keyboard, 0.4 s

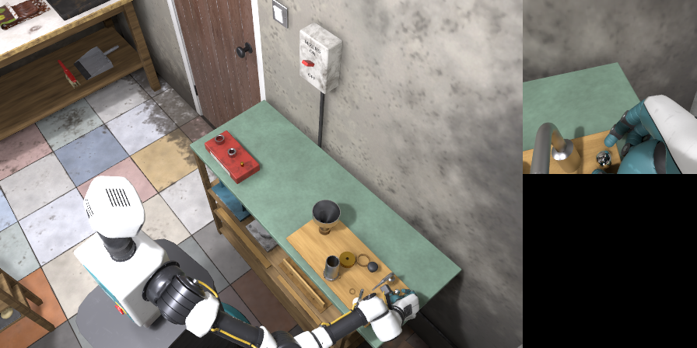R 360 1468 551, -8 75 66, 99 0 12, 15, tips 15 25 124, 15 68 125, 6 43 74, -10 40 67, -21 39 59. Base. Camera 1496, -6 81 59, 100 7 0

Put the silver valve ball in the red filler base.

> f1 x6 thumb 0 6 0 index 0 -4 1
